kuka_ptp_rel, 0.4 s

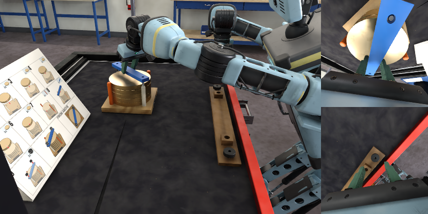R joints 130 35 -77 125 110 -101 -52, 360 -120 118, 0 -2 -100, -58 -82 2, 56. L joints 132 4 -91 41 101 -74 -3, 721 29 149, 34 -29 -89, 65 76 0, 34. Torso joints 390. Base. Camera 409 950 528, 17 -85 -50, -98 -19 -1

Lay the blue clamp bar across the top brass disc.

R: PTP_REL {A1 -0.05, A2 0.02, A3 -0.03, A4 -0.01, A5 -0.04, A6 0.01, A7 -0.05}
L: PTP_REL {A1 -0.09, A2 0.41, A3 -2.53, A4 1.16, A5 1.71, A6 1.87, A7 0.40}
L: GRIP(0.0)
